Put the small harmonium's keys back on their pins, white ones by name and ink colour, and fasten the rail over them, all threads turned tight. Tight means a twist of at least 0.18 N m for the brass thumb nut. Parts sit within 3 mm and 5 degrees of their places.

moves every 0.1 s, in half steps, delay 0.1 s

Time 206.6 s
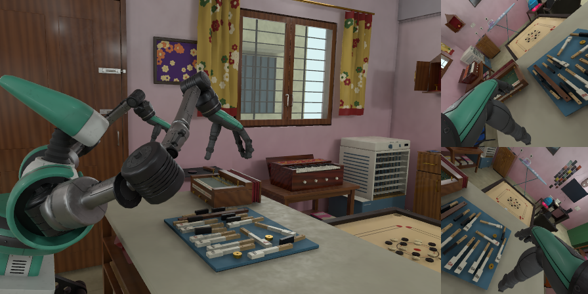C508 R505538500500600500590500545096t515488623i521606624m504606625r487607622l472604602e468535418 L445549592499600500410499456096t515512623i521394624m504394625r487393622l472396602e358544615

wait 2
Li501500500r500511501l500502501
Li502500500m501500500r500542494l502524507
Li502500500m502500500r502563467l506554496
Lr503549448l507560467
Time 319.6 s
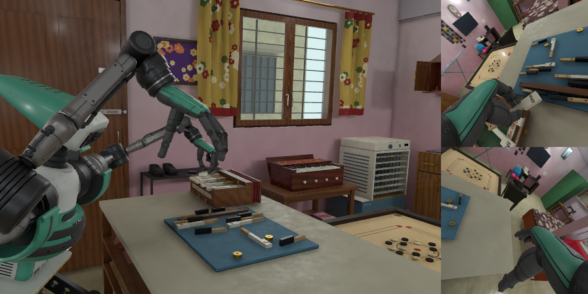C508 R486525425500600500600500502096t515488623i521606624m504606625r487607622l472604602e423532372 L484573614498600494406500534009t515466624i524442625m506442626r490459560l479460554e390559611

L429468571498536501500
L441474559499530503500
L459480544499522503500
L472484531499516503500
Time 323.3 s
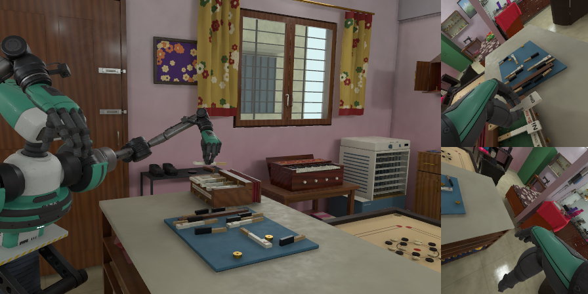C508 R419525433500600500592500462096t515488623i521606624m504606625r487607622l472604602e341532410 L486568632493600496452500588009t515466624i524442625m506442626r490459560l479460554e409556641

L508568558502508499500t500493498i499502500m500504498r500499499l500499499
L508564554500508500500
L506550541500506500500
L504534527502504499500
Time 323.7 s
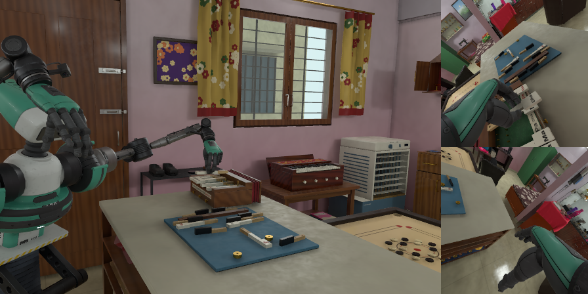C508 R419525434500600500592500462096t515488623i521606624m504606625r487607622l472604602e341532410 L487581644493600496457501590009t515466624i523441626m506442626r490458559l479459553e411556640

L501516513
hold
hold
hold
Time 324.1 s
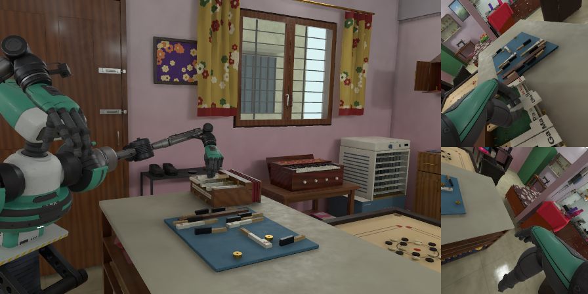C508 R419525434500600500592500462096t515488623i521606624m504606625r487607622l472604602e341532410 L488586648493600497459500591009t515466624i523441626m506442626r490458559l479459553e413556639

L500500500
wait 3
L504504500499502498500
L510512502498504496500
L512514501497506495500
L510512502
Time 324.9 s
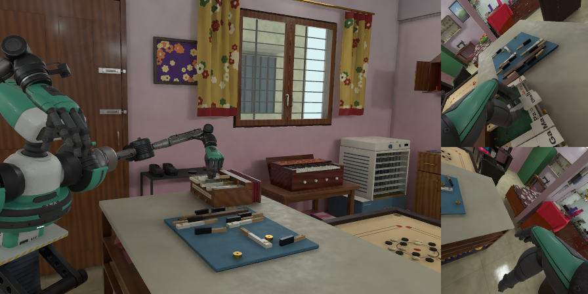C508 R419525434500600500592500462096t515488623i521606624m504606625r487607622l472604602e341532410 L489587648494600496460501592009t515466624i523441626m506442626r490458559l479459553e414556638

L505508502499502498500
L500506500
L500504500
L502504499t499494498i500503499
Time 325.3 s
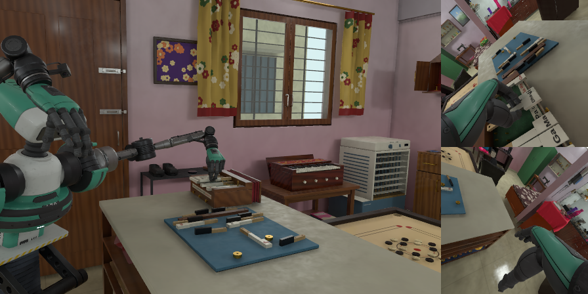C508 R419525434500600500592500462096t515488623i521606624m504606625r487607622l472604602e341532410 L490589648496600496462503593009t515466624i523441626m506442626r490458559l479459553e415556637

L502506499
L502506499
L498506501
L498506501
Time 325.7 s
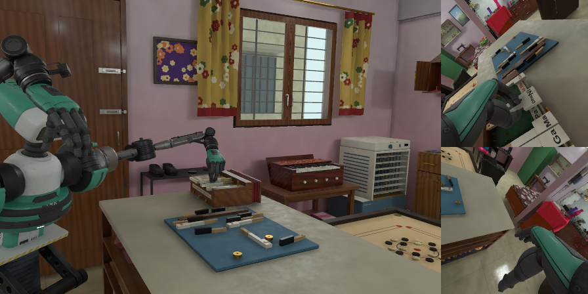C508 R419525434500600500592500462096t515488623i521606624m504606625r487607622l472604602e341532410 L491590648496600496462503593009t514466624i524442626m506442626r490458559l479459553e415556637

L498508501
L498508501
hold
hold
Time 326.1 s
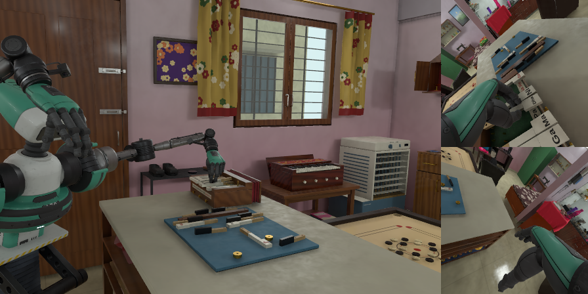C508 R419525434500600500592500462096t515488623i521606624m504606625r487607622l472604602e341532410 L491592648496600496462503593009t514466624i524442626m506442625r490458559l479459553e414557638

hold
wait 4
L500494500499498503500
L500488500497496504500
L499486498495494504500
